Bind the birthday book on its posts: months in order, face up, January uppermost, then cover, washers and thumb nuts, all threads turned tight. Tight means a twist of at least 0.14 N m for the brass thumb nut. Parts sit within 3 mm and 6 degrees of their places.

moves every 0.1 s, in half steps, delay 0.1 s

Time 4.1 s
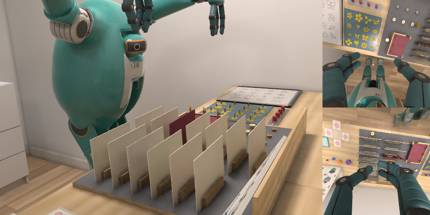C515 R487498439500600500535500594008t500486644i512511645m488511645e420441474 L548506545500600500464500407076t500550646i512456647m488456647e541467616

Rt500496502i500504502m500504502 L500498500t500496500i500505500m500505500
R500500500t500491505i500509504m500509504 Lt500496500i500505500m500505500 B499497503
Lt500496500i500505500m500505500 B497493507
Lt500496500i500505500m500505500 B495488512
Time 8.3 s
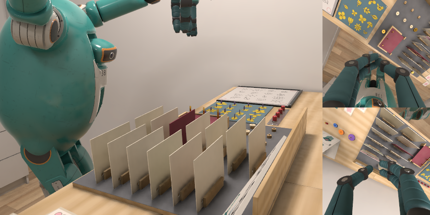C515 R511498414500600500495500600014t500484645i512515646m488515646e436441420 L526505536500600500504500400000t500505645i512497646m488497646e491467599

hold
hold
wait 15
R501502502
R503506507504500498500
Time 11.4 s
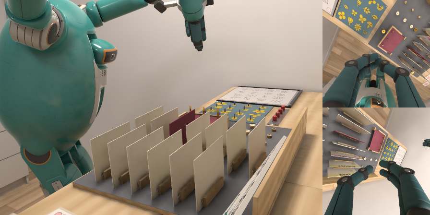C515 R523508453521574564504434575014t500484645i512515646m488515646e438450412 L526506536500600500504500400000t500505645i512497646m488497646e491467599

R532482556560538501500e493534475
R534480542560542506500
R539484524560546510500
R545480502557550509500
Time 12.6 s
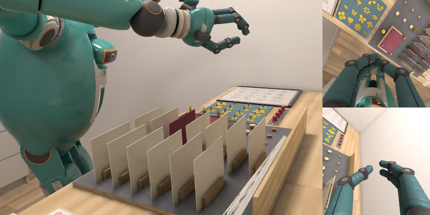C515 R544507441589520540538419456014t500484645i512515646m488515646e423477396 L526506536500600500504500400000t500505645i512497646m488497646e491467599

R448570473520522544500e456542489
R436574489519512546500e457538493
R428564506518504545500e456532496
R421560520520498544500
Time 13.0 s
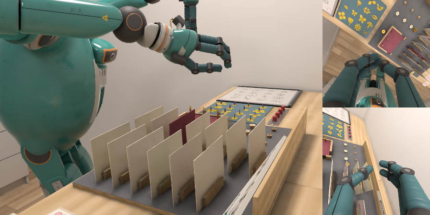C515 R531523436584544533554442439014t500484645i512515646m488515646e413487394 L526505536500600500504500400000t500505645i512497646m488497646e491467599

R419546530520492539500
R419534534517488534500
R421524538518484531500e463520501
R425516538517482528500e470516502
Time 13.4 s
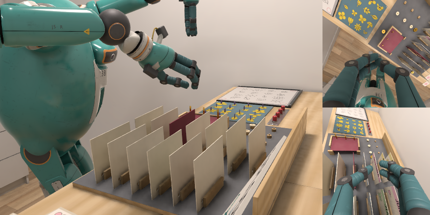C515 R513533443566560545571469437014t500484645i512515646m488515646e404494393 L526505536500600500504500400000t500505645i512497646m488497646e491467599

R433508537514482522500e475516503
R440502532515484518500e480514505
R447498528513486514500e480512505
R458498523511488510500e486510504
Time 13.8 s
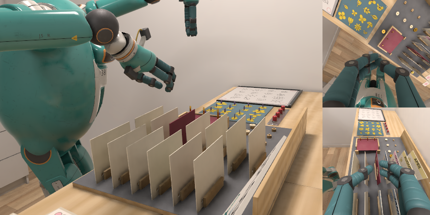C515 R498534451550563560582488444014t500484645i512515646m488515646e398497394 L526506536500600500504500400000t500505645i512497646m488497646e491467599

R471496518508490507500e487508501
R481496511506492504500e496504502
R489500505503496503500
hold
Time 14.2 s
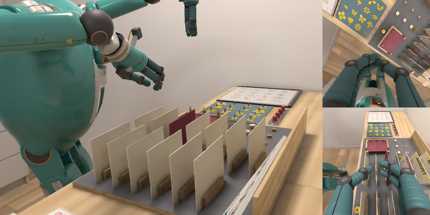C515 R492534454543561566586495449014t500484645i512515646m488515646e395499395 L526505536500600500504500400000t500505645i512497646m488497646e491467599

hold
R500500500
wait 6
R502510499
R501524497
R503540497
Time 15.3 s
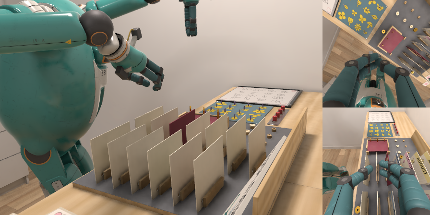C515 R492535454542561566586495449014t500484645i512515646m488515646e395499395 L526505536500600500504500400000t500505645i512497646m488497646e491467599

R505552496
R505556496500502500500
R505552496
R503540497
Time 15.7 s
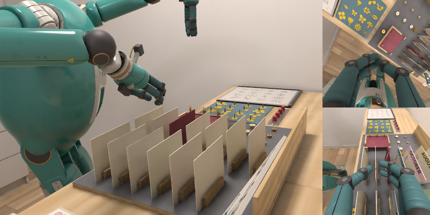C515 R492545453543561566586495449014t500484645i512515646m488515646e396502395 L526505536500600500504500400000t500505645i512497646m488497646e491467599

R501526497e506498499
R501514497e504492498
Re502496499
hold
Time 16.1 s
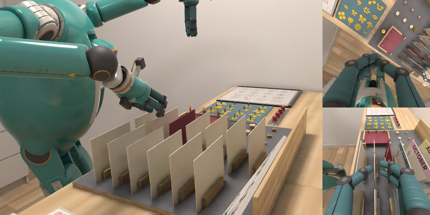C515 R493552453543561566586495449014t500484645i512515646m488515646e397503395 L526506536500600500504500400000t500505645i512497646m488497646e491467599

R500500500
hold
hold
hold
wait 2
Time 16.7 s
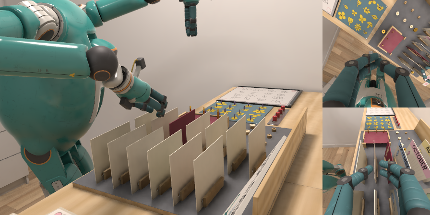C515 R493552453543561566586495449014t500484645i512515646m488515646e397502395 L526505536500600500504500400000t500505645i512497646m488497646e491467599

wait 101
R500512500
R498526501
R498532501
R498534501
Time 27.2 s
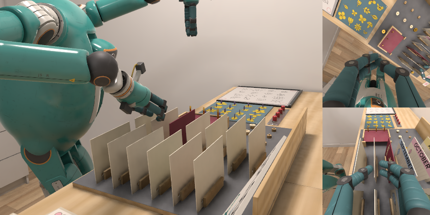C515 R493555453543561566586495449014t500484645i512515646m488515646e397504395 L526505536500600500504500400000t500505645i512497646m488497646e491467599

R500532500
R500524500t500504500i500496500m500496500
R500512500t500505500i500495500m500495500
R500504500t500505500
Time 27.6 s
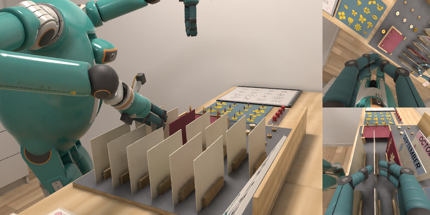C515 R493561453543561566586495449011t500486646i512513647m488513647e397507395 L526505536500600500504500400000t500505645i512497646m488497646e491467599

Rt500505500i500495500m500495500
Rt500505500i500495500m500495500
Rt500505500i500495500m500495500
R500496500t500502499i500499499m500499499
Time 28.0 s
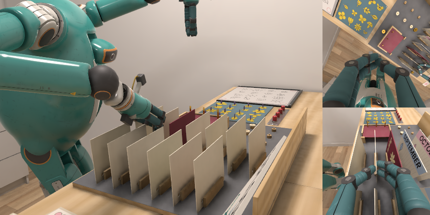C515 R493562453543561566586495449000t500492646i512508647m488508647e398507395 L526505536500600500504500400000t500505645i512497646m488497646e491467599

R500482500t500507496i500495497m500496497
R500466500t500512493i500491495m500492495
R500446500t500513493i500490495m500490495
R500426500m500491496
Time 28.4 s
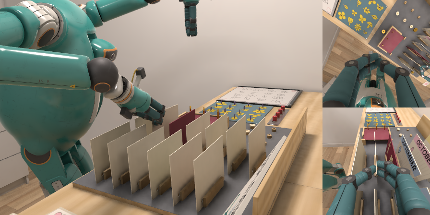C515 R493556453543562566586495449000t500493645i512507646m488507645e397505395 L526505536500600500504500400000t500505645i512497646m488497646e491467599

R500410500
R503402501501502502500t500511495
R511408506508506503500e505474498
R522420514516510506500
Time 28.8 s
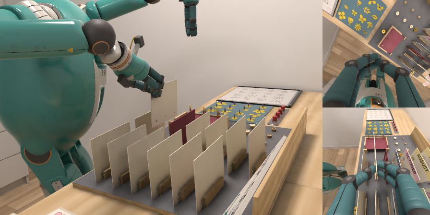C515 R493536453544561566585496447000t500493645i512507646m488507645e395500395 L526505536500600500504500400000t500505645i512497646m488497646e491467599

R538450525526516510500
R553480535537524514500
R560498541542528516500
R560506541544528515500
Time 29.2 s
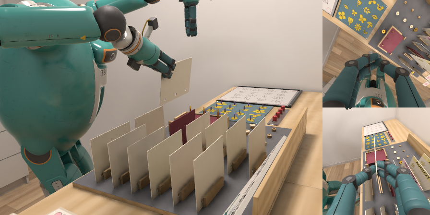C515 R503527459548550572576516437000t500493645i512507646m488507645e402496394 L526506536500600500504500400000t500505645i512497646m488497646e491467599

R558510540544528515500
R558510540542528516500e549522497
R558512540542528516500e551540501 Le504504500
R558512542542528516500e550548504
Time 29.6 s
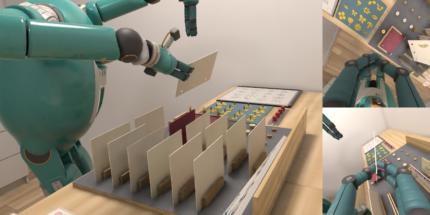C515 R516528468559533574558547434000t500493645i512507646m488507645e413498393 L526506536500600500504500400000t500505645i512497646m488497646e491467599

R553508544542530514500e549542506
R547514547540530515500
R540520550540530515500
R534522551540532515500
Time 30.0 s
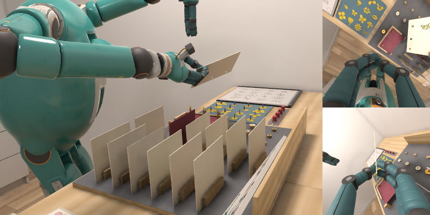C515 R528531478572517568538572442000t500493645i512507646m488507645e425506394 L525505536500600500504500400000t500505645i512497646m488497646e491467599

R524528548539536513500
R513532549536538512500
R500540553532540512500
R490546555530542513500
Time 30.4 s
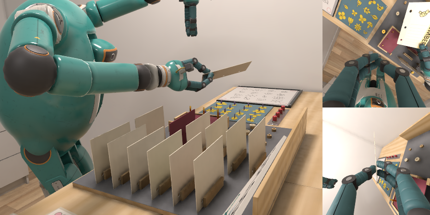C515 R533537488586508550516590459000t500493645i512507646m488507645e438516399 L526505536500600500504500400000t500505645i512497646m488497646e491467599

R482548557530542513500
R475552555527542512500
R458558552524538509500e470644612
R442562546521532508500e443622607
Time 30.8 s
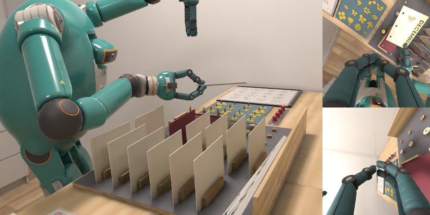C515 R528549500597508523497597477000t500493645i512507646m488507645e443546415 L526505536500600500504500400000t500505645i512497646m488497646e491467599

R433554532513520505500e435574569
R434544519
R449534508
R467524504
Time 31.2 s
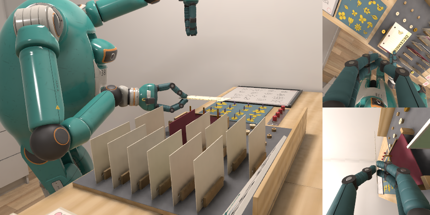C515 R514560506599510511491599486000t500493645i512507646m488507645e429564431 L525505536500600500504500400000t500505645i512497646m488497646e491467599

R484510503
hold
hold
hold
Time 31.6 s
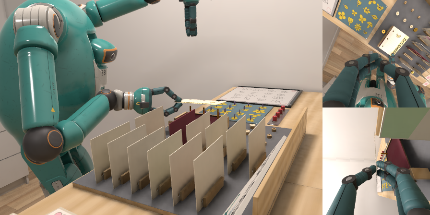C515 R510562507599510511492599486000t500493645i512507646m488507645e425565431 L526505536500600500504500400000t500505645i512497646m488497646e491467599

hold
hold
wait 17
Ri500490496m500492497
hold
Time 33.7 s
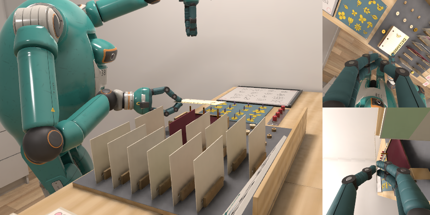C515 R511562507599510512492599486000t500493645i512507646m488507645e425565431 L526505536500600500504500400000t500505645i512497646m488497646e491467599

hold
hold
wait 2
R497508499501504502500
R496514500501506502500
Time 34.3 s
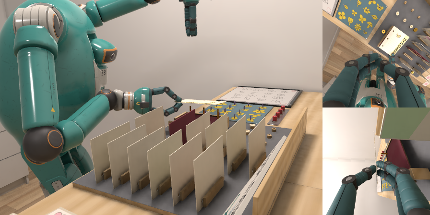C515 R510562507599510511491599486000t500493645i512507646m488507646e425565431 L526505536500600500504500400000t500505645i512497646m488497646e491467599

R494516501501506502500
R496516500499506503500
R498512501494504505500
R501508502488502508500
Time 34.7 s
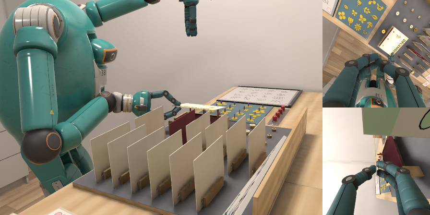C515 R509566506599512507489598485000t500493645i512507646m488507646e423567434 L526505536500600500504500400000t500505645i512497646m488497646e491467599

R503504501488500508500
R505500502489500505500
R504500500
hold
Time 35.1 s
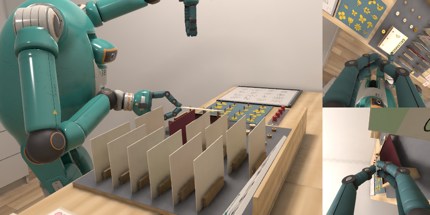C515 R510567507598517505484596477000t500493645i512507646m488507646e425567435 L526505536500600500504500400000t500505645i512497646m488497646e491467599

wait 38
Rt500508496i500493497m500494498
Rt500502499i500498499m500498499
Rt500499500i500501500m500501500
Rt500498500i500502500m500502500
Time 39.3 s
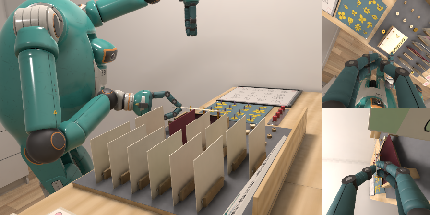C515 R510567507598518505484596477000t500492645i512507646m488507646e425567435 L526505536500600500504500400000t500505645i512497646m488497646e491467599

Rt500497500i500503500m500504500
Rt500495500i500504500m500505500
Rt500495500i500505500m500505500
Rt500496500
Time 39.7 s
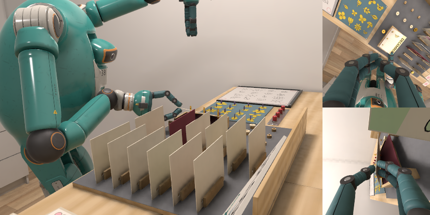C515 R510567507598518505484596477005t500489645i512510646m488511646e425567435 L526505536500600500504500400000t500505645i512497646m488497646e491467599

hold
hold
R498500501t500499500
R492498501
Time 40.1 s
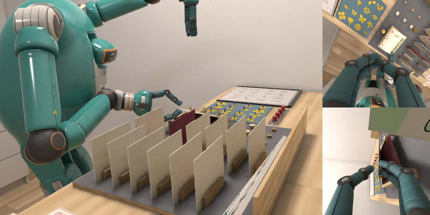C515 R510567507598518505484596477012t500485645i512514646m488514646e425567435 L526505536500600500504500400000t500505645i512497646m488497646e491467599

R481496502
R473496503
R469496505e485502500
R471498504e488502499
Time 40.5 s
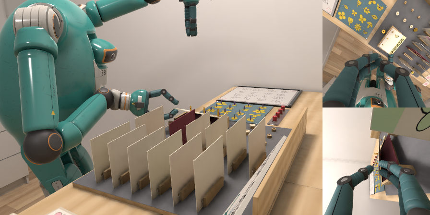C515 R506566507598518505484596477013t500485645i512514646m488514646e422568436 L526505536500600500504500400000t500505645i512497646m488497646e491467599

R483496501t500499500i500501500
R507490497
R531478490
R554468484
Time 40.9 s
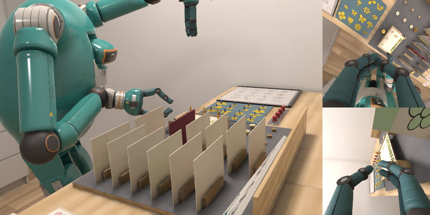C515 R503565508598517505484596477013t500484645i512515646m488514646e421568435 L526505536500600500504500400000t500505645i512497646m488497646e491467599

R571460481
R583452480
R581448475506496499500e568464471
R556442448519486498500e529438423
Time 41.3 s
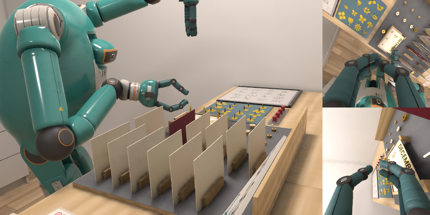C515 R518556504598517505484596477014t500484645i512515646m488514646e433565434 L526505536500600500504500400000t500505645i512497646m488497646e491467599

R525440423529476496500
R492448405527466492500
R472456399517462490500e397352369
R459472409499462487500e398348401
